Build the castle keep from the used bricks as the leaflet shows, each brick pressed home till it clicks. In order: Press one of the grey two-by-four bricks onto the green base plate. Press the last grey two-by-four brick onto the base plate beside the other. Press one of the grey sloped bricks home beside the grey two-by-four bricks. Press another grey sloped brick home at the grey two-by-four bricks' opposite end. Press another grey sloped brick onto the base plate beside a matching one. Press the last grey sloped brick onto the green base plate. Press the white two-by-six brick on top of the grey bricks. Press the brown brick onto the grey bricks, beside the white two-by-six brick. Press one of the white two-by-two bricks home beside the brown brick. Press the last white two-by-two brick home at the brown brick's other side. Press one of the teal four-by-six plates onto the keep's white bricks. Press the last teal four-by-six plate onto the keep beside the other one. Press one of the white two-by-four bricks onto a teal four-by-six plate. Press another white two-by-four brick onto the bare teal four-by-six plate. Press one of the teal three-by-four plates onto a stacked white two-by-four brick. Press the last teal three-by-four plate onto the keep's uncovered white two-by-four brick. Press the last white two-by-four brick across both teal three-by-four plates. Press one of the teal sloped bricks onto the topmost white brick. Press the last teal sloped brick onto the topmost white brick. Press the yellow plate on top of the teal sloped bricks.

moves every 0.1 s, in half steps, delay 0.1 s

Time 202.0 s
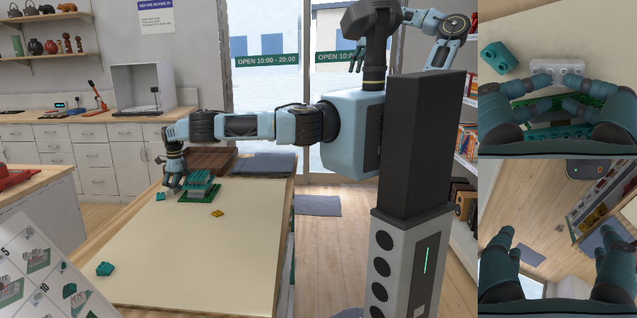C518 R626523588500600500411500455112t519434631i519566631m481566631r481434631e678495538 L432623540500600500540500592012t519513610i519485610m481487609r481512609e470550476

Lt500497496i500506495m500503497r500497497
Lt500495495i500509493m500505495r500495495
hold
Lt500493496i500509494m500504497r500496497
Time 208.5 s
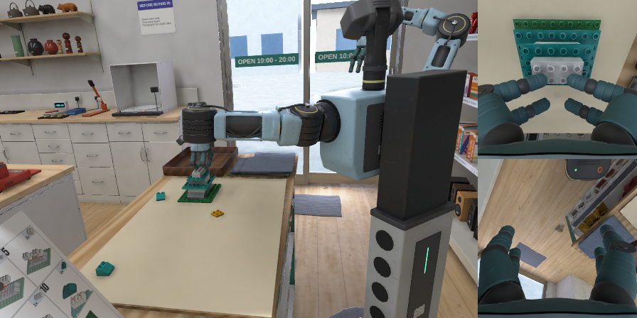C518 R626523588500600500411500455112t519434631i519566631m481566631r481434631e678495538 L458603533500600501519500598021t519518608i519481608m481482608r481518608e469543457

hold
L496498498t500495500i500504501m500504501r500496500
L480490495500494500500
L457482493500488500500i500504500m500505500r500496500
L416484490500476500500t500498499i500503499m500503499r500497499
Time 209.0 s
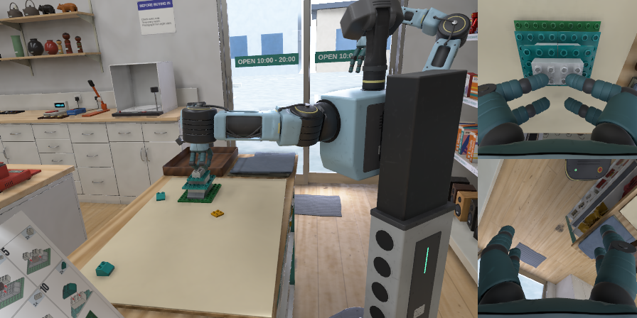C518 R626523588500600500411500455112t519434631i519566631m481566631r481434631e678495538 L457602533500600500518500598016t519515609i519483609m481483609r481516609e469543457

L381496487500468500500t500499500i500501500m500501500r500500501e500490529
L357524485500460500500i500501500r500499500e500498544
L355552484499460502500
L383578486501468503500t500501500
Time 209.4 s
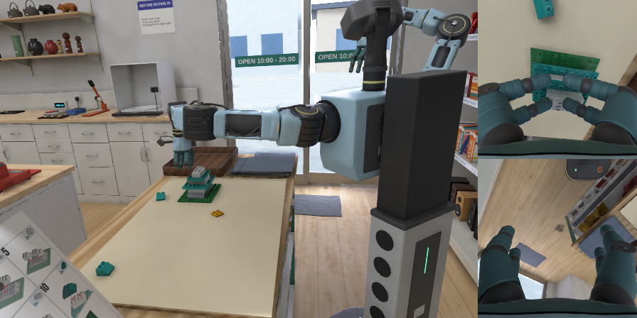C518 R626523588500600500411500455112t519434631i519566631m481566631r481434631e678495538 L439602532501600500501500600012t519513609i519485609m481486609r481514609e469542461

L417590488501478503500
L455568492500488504500
L480536495500494504500
hold
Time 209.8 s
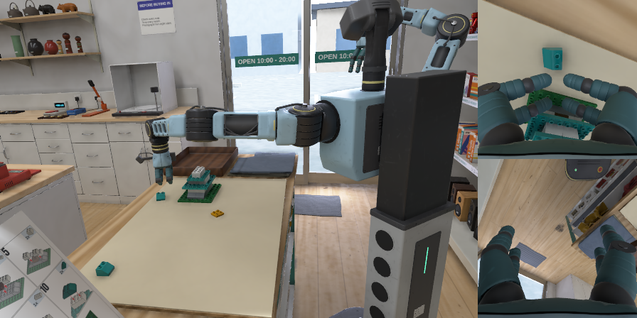C518 R626523588500600500411500455112t519434631i519566631m481566631r481434631e678495538 L422615530502600500486501599012t519514609i519486609m481486609r481514609e469547471

hold
hold
L503510499
L503520499
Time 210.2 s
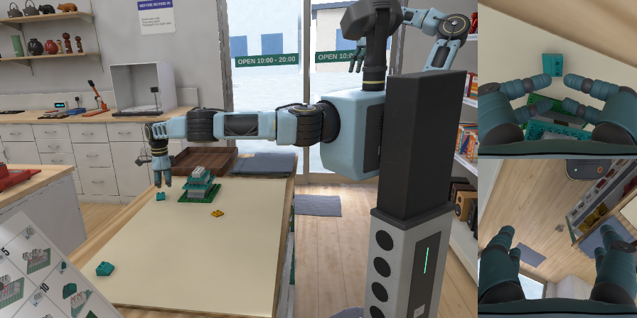C518 R626523588500600500411500455112t519434631i519566631m481566631r481434631e678495538 L421617530500600500485500599012t519514609i519486609m481486609r481514609e469548471

L503528499
L503526499
L503522499
L503516499
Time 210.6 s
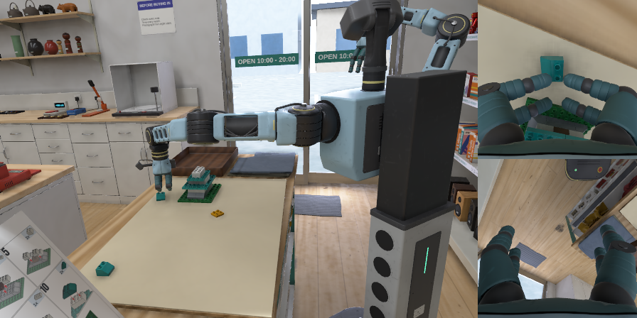C518 R626523588500600500411500455112t519434631i519566631m481566631r481434631e678495538 L421621530500600500485500599012t519514609i519486609m481486609r481514609e469549472

L503508499
hold
hold
Lt500495500i500505500m500505500r500495500
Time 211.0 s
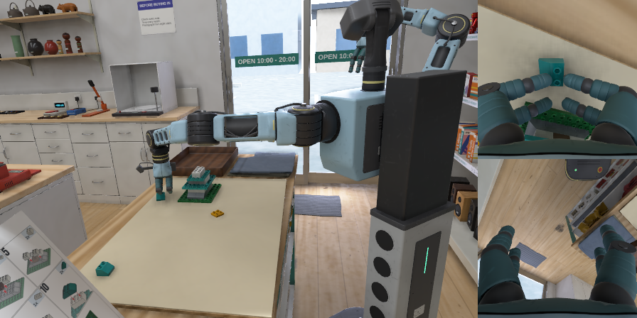C518 R626523588500600500411500455112t519434631i519566631m481566631r481434631e678495538 L421623530500600500485500599012t519514609i519486609m481486609r481514609e469550473

hold
Lt500495500i500505500m500505500
Lt500495500i500505500m500505500r500495500
Lt500495500i500505500m500505500r500495500
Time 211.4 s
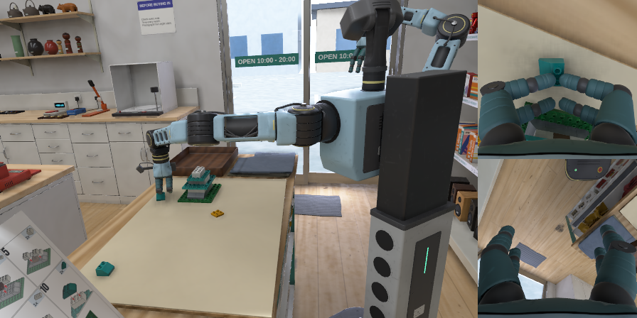C518 R626523588500600500411500455112t519434631i519566631m481566631r481434631e678495538 L421623530500600500485500599002t519509609i519491609m481490609r481509609e469550473

Lt500497500i500503500m500503500r500497500
Lt500498499i500503498m500503498r500498498
Lt500497497i500506496m500505496r500495496
Lt500495496i500508494m500508494r500493494
hold
Li500508494r500493495
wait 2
L503490499
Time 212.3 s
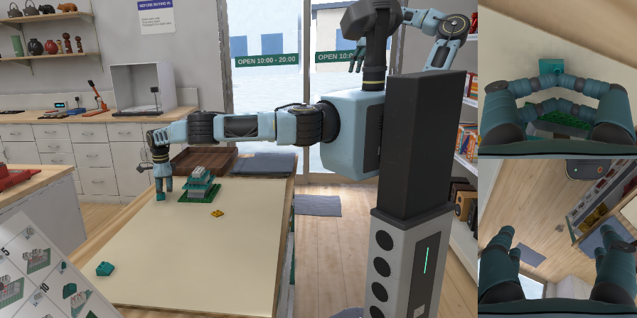C518 R626523588500600500411500455112t519434631i519566631m481566631r481434631e678495538 L421623530500600500485500599000t519507609i519493609m481494608r481506608e469550473

L503476499
L501452498
L501432498
L501418498
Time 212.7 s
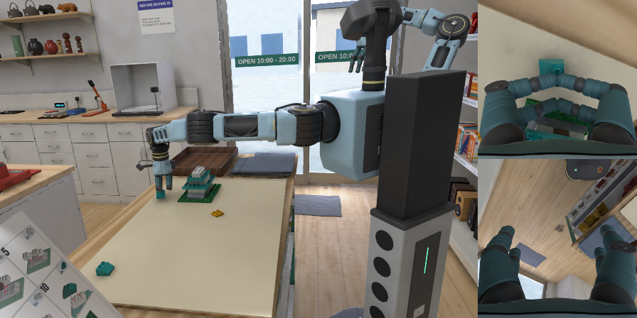C518 R626523588500600500411500455112t519434631i519566631m481566631r481434631e678495538 L421620530500600500485500599000t519507609i519493609m481494608r481505608e469549472

L505416498
L524426500500506500500
L548438500500512500500
L587438503500524500500
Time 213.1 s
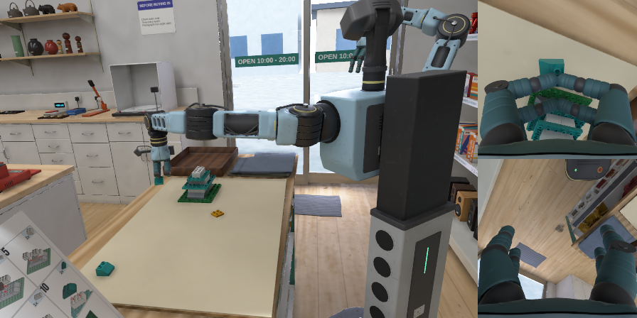C518 R626523588500600500411500455112t519434631i519566631m481566631r481434631e678495538 L422606530500600500485500599000t519506609i519493609m481494608r481505608e469544469

L619434504500532500500
L643448504500538500500e501486450
L646472503498540499500e502492461
L622494503499532497500e502496477
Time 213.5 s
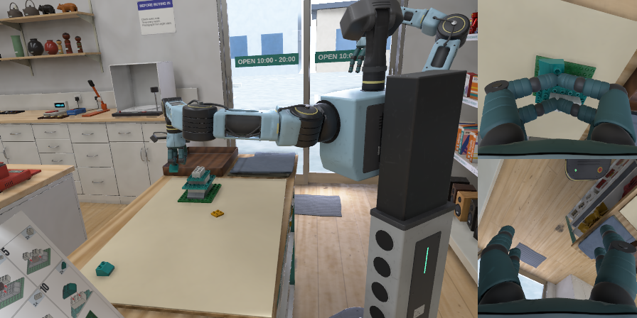C518 R626523588500600500411500455112t519434631i519566631m481566631r481434631e678495538 L440596531498600501502499600000t519506609i519493609m481494608r481505608e469542459

L585506502499524497500
L546512501
L521514498
hold
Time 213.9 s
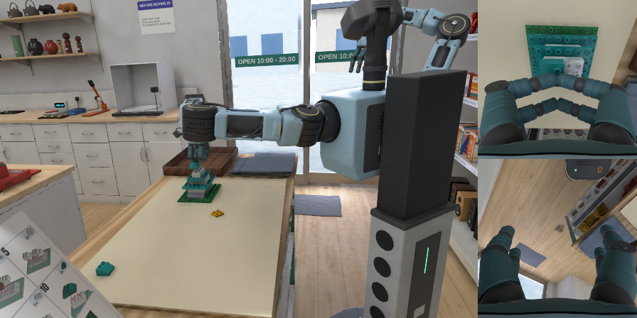C518 R626523588500600500411500455112t519434631i519566631m481566631r481434631e678495538 L457595531498600501518499598000t519506609i519493609m481494608r481505608e469542455

L503504497499500497500
L503500499
hold
hold
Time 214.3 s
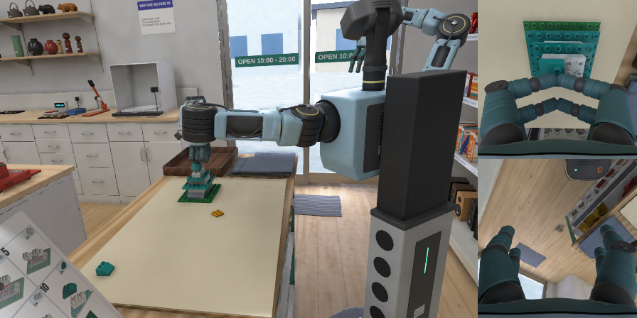C518 R626523588500600500411500455112t519434631i519566631m481566631r481434631e678495538 L458597531499600500519500598000t519506609i519493609m481494608r481505608e469542455

L503500499
L503502499
L503504499499500502500
L503506499
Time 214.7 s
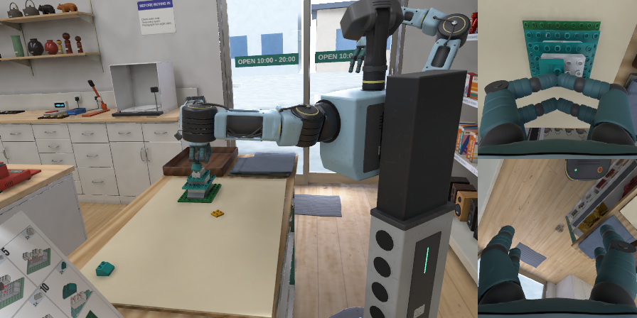C518 R626523588500600500411500455112t519434631i519566631m481566631r481434631e678495538 L458597531500600500519500598000t519506609i519493609m481494608r481505608e469542456

L503506499
hold
L501504498
L501506498
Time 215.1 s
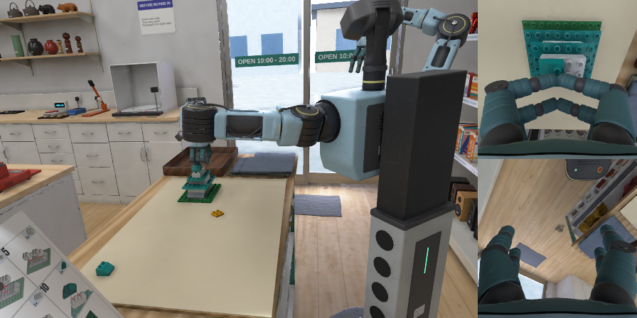C518 R626523588500600500411500455112t519434631i519566631m481566631r481434631e678495538 L458598532499600500519500598000t519506609i519493609m481494608r481505608e469542456

L501510498
L502514496
L501520494501500498500
L500522491
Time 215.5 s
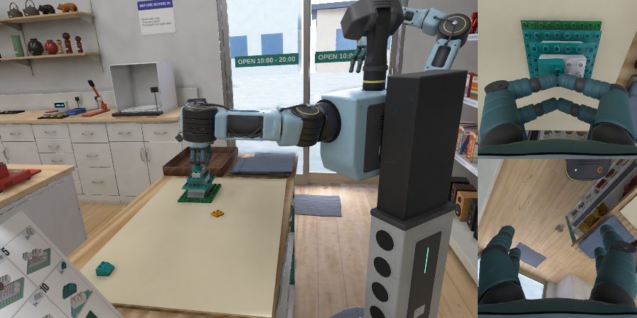C518 R626523588500600500411500455112t519434631i519566631m481566631r481434631e678495538 L458599532499600500519500598000t519507609i519493608m481494608r481505608e469542456

L498524490
L500526491
L501526494
hold
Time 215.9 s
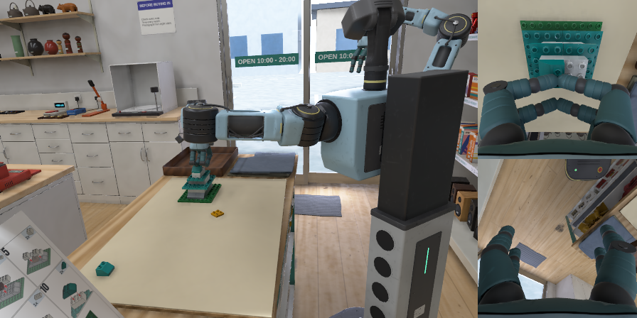C518 R627523588500600500411500455112t519434631i519566631m481566631r481434631e678495538 L458600531498600501519499598000t519507607i519493607m481494608r481505608e469543455

hold
hold
L500508496
L500496500t500496499i500506498m500505496r500495497
L500494500t500499500i500502499m500502499r500498499
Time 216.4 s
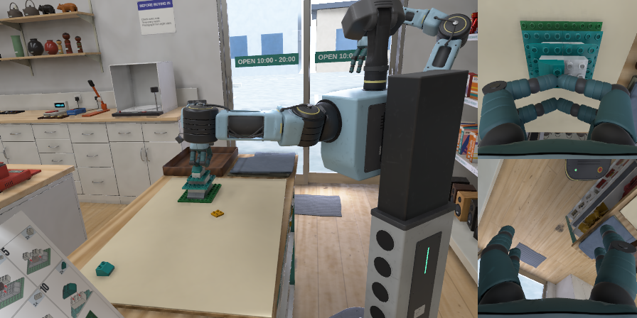C518 R627523588500600500411500455112t519434631i519566631m481566631r481434631e678495538 L458600531498600501519500598000t519507607i519493607m481494608r481505608e469543455

Lt500501499i500499499m500499500r500501500
Lt500502499i500498499m500498500r500502500
L503496499t500502499
Lt500501501i500499501m500497500r500503500
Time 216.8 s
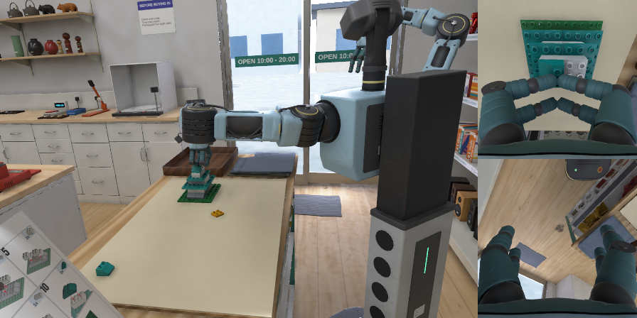C518 R626523588500600500411500455112t519434631i519566631m481566631r481434631e678495538 L458600531500600500519500598000t519508607i519492607m481493609r481507609e469543456

Lt500505501i500496501m500494500r500506500
L501496498t500505502i500495502
L501492498
L503488499t500502501m500498500
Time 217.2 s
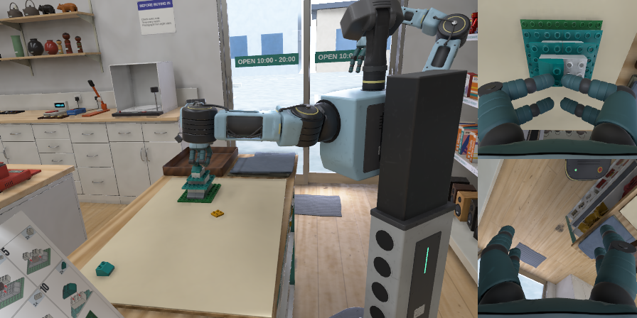C518 R626523588500600500411500455112t519434631i519566631m481566631r481434631e678495538 L458599532500600500519500598009t519513608i519488608m481487609r481512609e469543456

L503488499
L503490499
hold
hold
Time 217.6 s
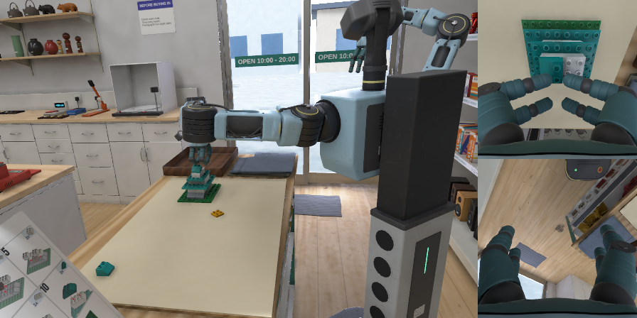C518 R626523588500600500411500455112t519434631i519566631m481566631r481434631e678495538 L458598532500600500519500598011t519514609i519486609m481486609r481513609e469542456

hold
L493492481500492500500
L483484459500482500500
L466484429500470500500
L455492407500460500500
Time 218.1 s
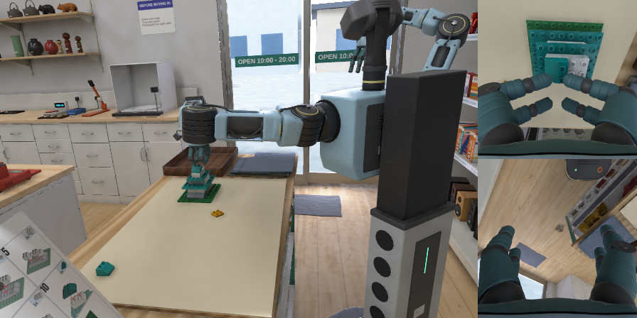C518 R626523588500600500411500455112t519434631i519566631m481566631r481434631e678495538 L457596529500600500514500599011t519514609i519486609m481486609r481513609e469543453

L445506389500452500500
L439518379500446500500
L437524374497444501500
L436526371497444501500
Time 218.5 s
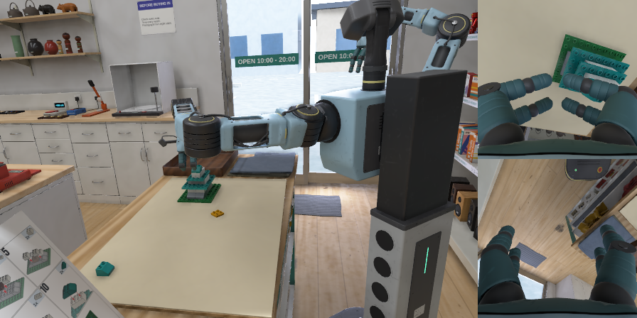C518 R626523588500600500411500455112t519434631i519566631m481566631r481434631e678495538 L447597511500600501487499599011t519514609i519486609m481486609r481513609e473548439

L437526370497444501500e538538432
L437526370498442499500
L439526370498442499500
L439526370498442499500
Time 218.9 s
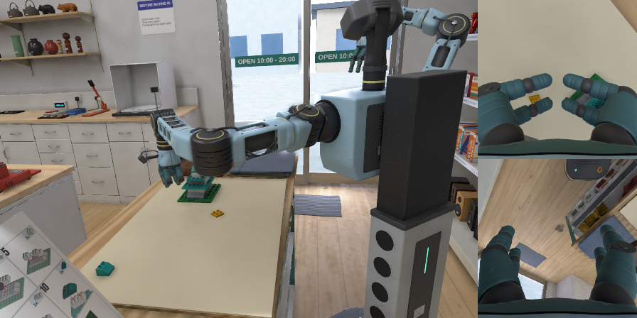C518 R626523588500600500411500455112t519434631i519566631m481566631r481434631e678495538 L436601489500600501455499589011t519514609i519486609m481486609r481513609e479554426

L437526370497444501500
L436526371499444502500
L437526370499444502500e518512480
L437526370497442501500e509508491
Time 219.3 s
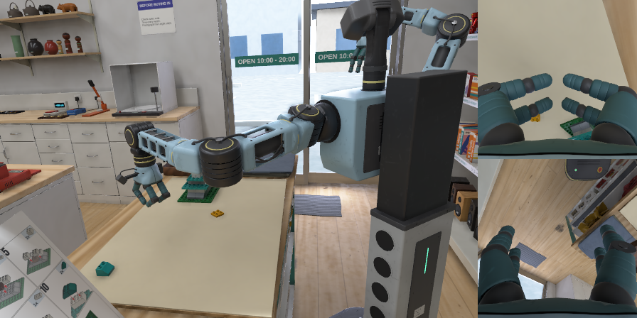C518 R626523588500600500411500455112t519434631i519566631m481566631r481434631e678495538 L425606467501600501427500568011t519514609i519486609m481486609r481513609e484557419

L437526370497442501500e503506499
L436528371497444501500e493502510
L441528380498446504500
L446526392498452504500
